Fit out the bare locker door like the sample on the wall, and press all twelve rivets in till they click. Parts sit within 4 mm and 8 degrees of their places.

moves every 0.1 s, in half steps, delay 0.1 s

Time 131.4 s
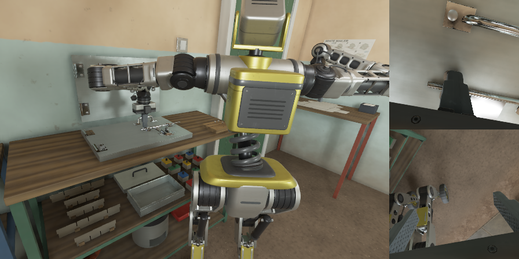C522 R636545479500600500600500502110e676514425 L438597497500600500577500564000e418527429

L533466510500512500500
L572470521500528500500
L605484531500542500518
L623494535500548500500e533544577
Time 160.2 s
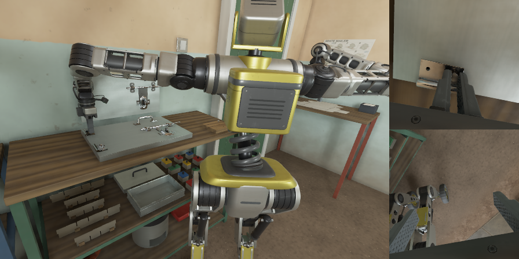C522 R636544479500600500600500502110e676513425 L382597467500600500564500423010e416511411

L501504498500500500508
hold
hold
hold
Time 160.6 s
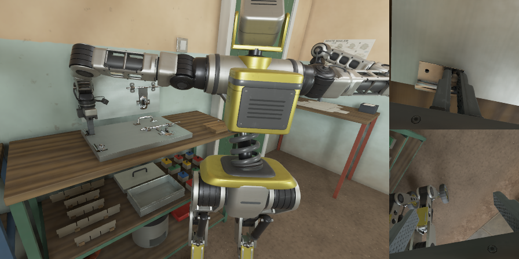C522 R636544479500600500600500502110e676513425 L382598467500600500564500423010e416512412

hold
hold
hold
L499498502
L499490502
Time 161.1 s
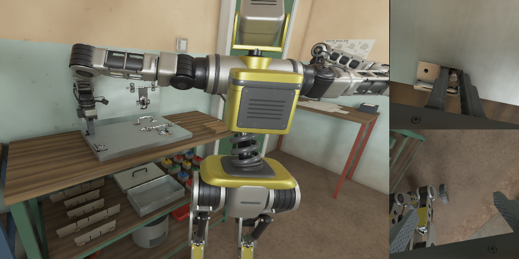C522 R636544479500600500600500502110e676514425 L382598467500600500564500423018e416512412

L500484500
L500486500
L500494500
hold
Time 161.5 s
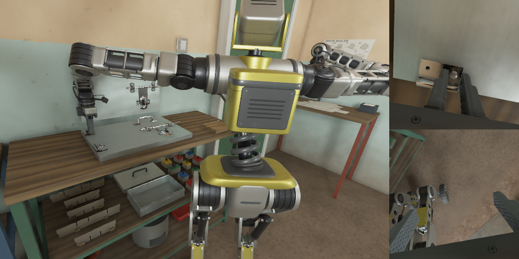C522 R636544479500600500600500502110e676513425 L382596467500600500564500423018e417511411

L500500500500500500482
hold
hold
hold
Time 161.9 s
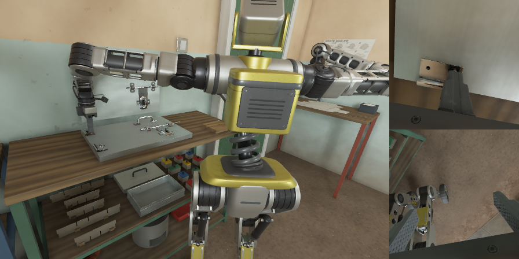C522 R636544479500600500600500502110e676513425 L382595467500600500564500423000e417511411

L500502500
L500510500
L500520500
L500526500
L500530500
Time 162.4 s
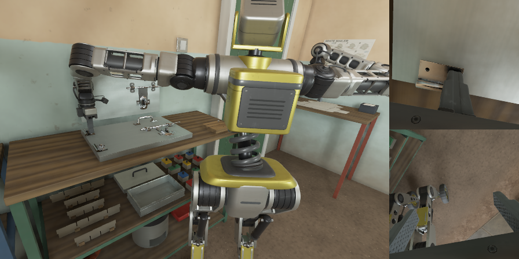C522 R636544479500600500600500502110e676513425 L382597467500600500564500423000e416511412

hold
L501530498
hold
hold
L500514500
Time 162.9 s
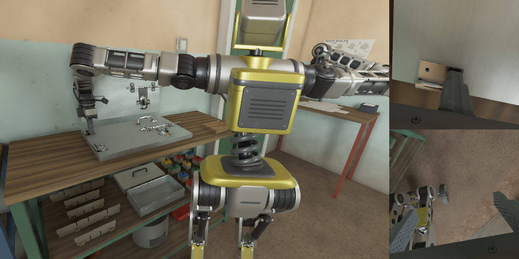C522 R636545479500600500600500502110e676513425 L382597467500600501564501423000e416511412

L502498501
L513480506
L533466514
L567470531
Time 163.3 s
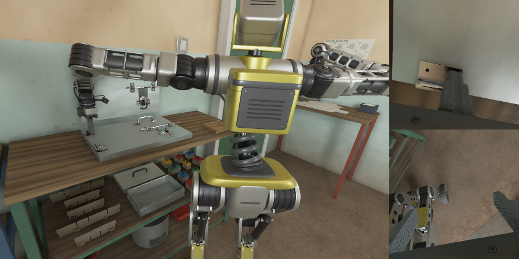C522 R635544479500600500600500502110e676514425 L383596467500600500564500423000e417511411

L599484548500500500518
L615494556
L621498558
L621500558
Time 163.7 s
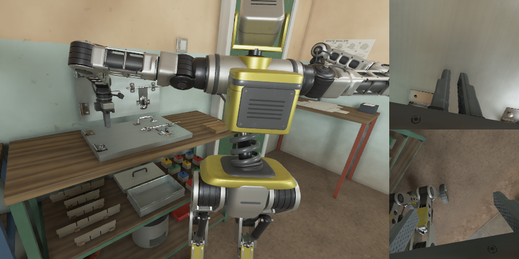C522 R636544479500600500600500502110e676513425 L401591476500600500564500423018e417510411

L621500558
L621498558
L622498559
L622498559
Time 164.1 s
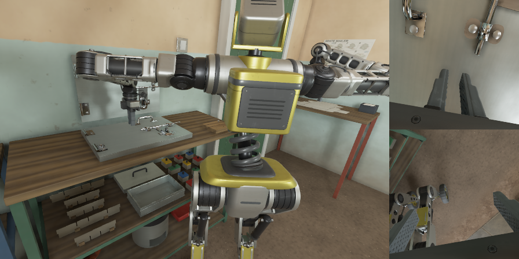C522 R636544479500600500600500502110e676513425 L427591488500600500563500423018e416517420

L622500557e519552583
L622500557e528546592
L621498558
L621498558
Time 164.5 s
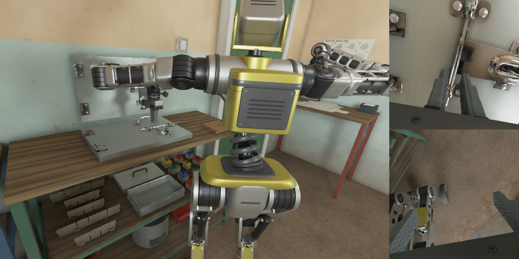C522 R636544479500600500600500502110e676514425 L453591501500600500564500423018e420528437

L621500558
L621500558
L621498558
L622498557
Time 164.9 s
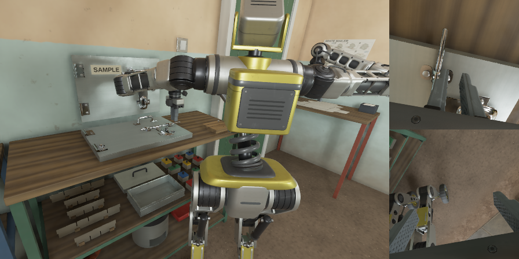C522 R636544479500600500600500502110e676514425 L479590513500600500564500423018e433537458

L622500557
L622500557e603504576
L622498559e609496568
L622498559e618492559
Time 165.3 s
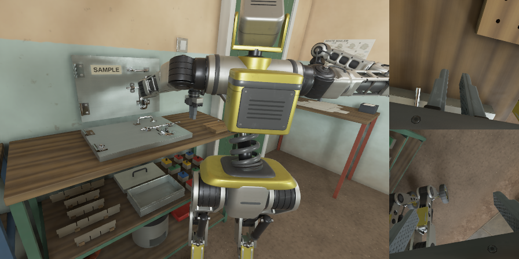C522 R636544479500600500600500502110e676514425 L505590525500600500564500423018e453540476

L622500557e625488549
L618502555
L610506553
L583516540
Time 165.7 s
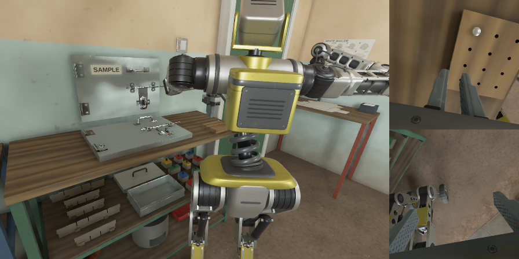C522 R636544479500600500600500502110e676513425 L531590538500600500564500423018e480537487

L548526524
L519522512
hold
hold
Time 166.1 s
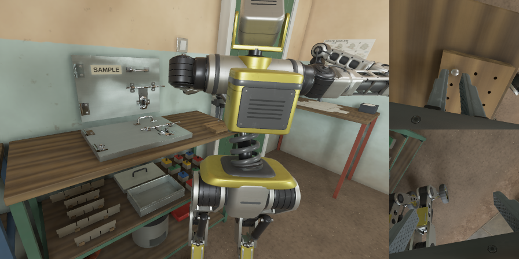C522 R636544479500600500600500502110e676514425 L543594543500600500564500423018e497536488

hold
L500512500
L502522501
L502518501
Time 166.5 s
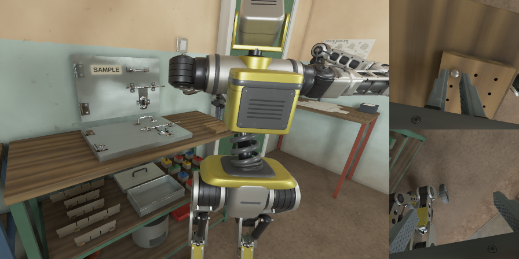C522 R636544479500600500600500502110e676514425 L543595543500600500564500423018e497536488

L500508500
hold
L500502500500500500482
L500500500
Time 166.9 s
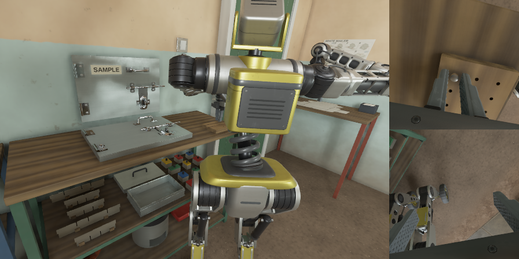C522 R636544479500600500600500502110e676514425 L543597543500600500564500423018e498537488

hold
hold
L500496500
L498474499
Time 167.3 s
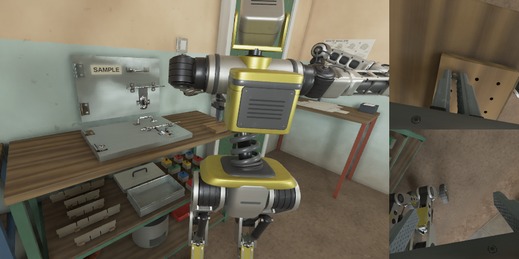C522 R636544479500600500600500502110e676514425 L543597543500600500563500423010e498538488

L488448496
L459434484
L426436469
L398454458e375498486
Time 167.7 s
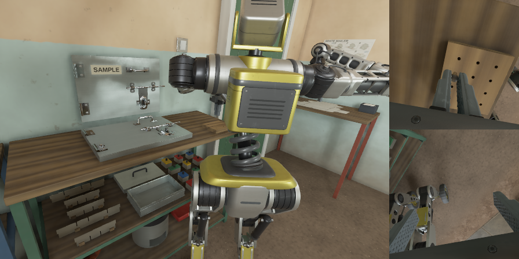C522 R636544479500600500600500502110e676514425 L538587541500600501563501423010e491535488

L384476451e370502473
L378492448
L378500450
L378506450
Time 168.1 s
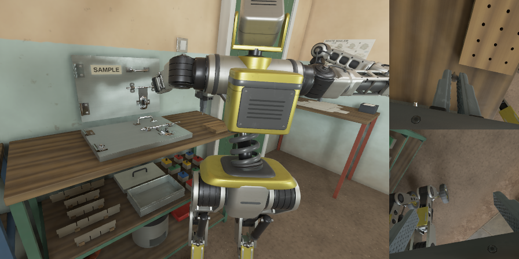C522 R636544479500600500600500502110e676514425 L513582531500600501564501423010e464536483

L378506450
L378506448
L378506448
L380506449
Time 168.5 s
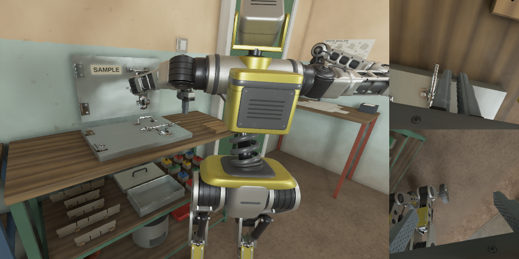C522 R636544479500600500600500502110e676514425 L487583520500600501564500423010e442537469

L379506451e428472412
L379506451
L379506451
L379506451
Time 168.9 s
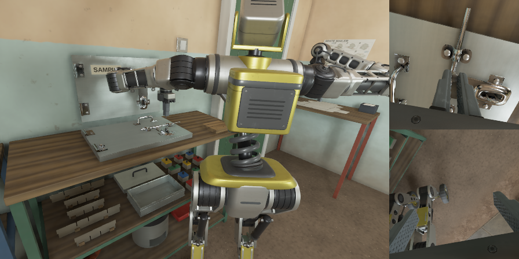C522 R636544479500600500600500502110e676514425 L461584510500600500563500423010e426532450

L379504451
L379504451
L379506451
L379506451
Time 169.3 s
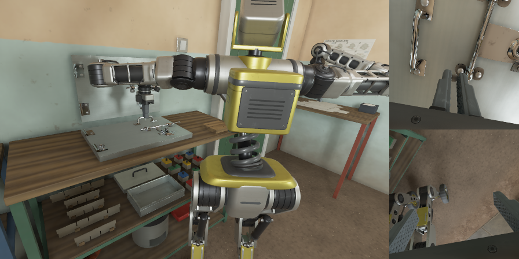C522 R636544479500600500600500502110e676514425 L436585499500600500563500423010e418524431

L379504451
L379504451
L379506451
L380506449
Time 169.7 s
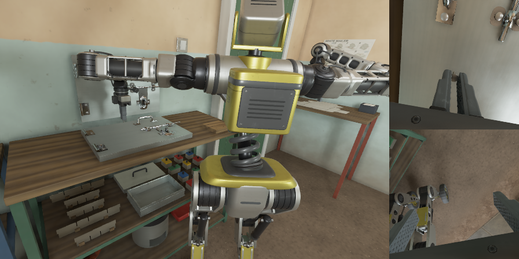C522 R636544479500600500600500502110e676514425 L410586489501600500564500423010e416516419

L382506450
L383506452
L393512455
L420522467
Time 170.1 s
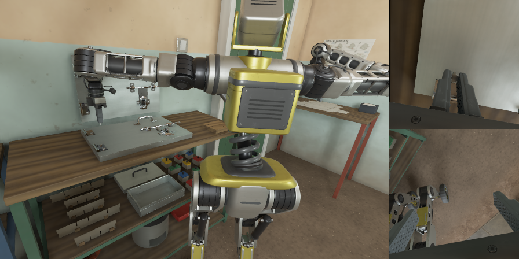C522 R636544479500600500600500502110e676514425 L384587478501600500564500423010e416514416

L454528481
L479520492
L495508497
hold
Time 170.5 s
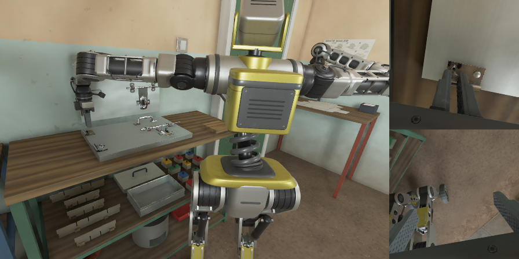C522 R636544479500600500600500502110e676514425 L375592474500600500564500423010e416516418

hold
hold
hold
L501500503
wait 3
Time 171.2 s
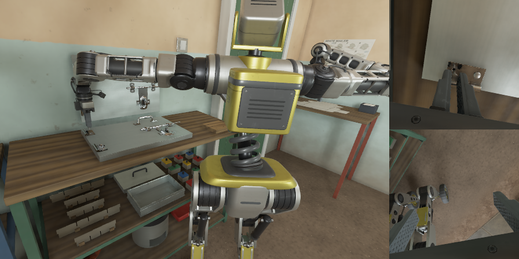C522 R636544479500600500600500502110e676514425 L375592475500600500564500423010e416517419

L500510500
L500522500
L500528500
L500522500
L500514500
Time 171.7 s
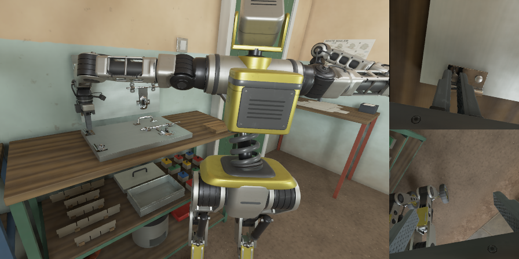C522 R636544479500600500600500502110e676514425 L375596475500600500563500423010e416518420

L500508500500500500510
L500504500500500500508
hold
hold
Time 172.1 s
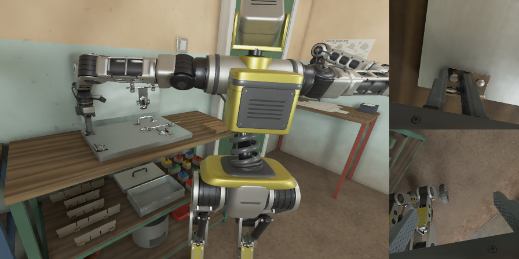C522 R636544479500600500600500502110e676514425 L375598475500600500564500423018e416518420

L500498500
L500490500
L500484500
L500488500
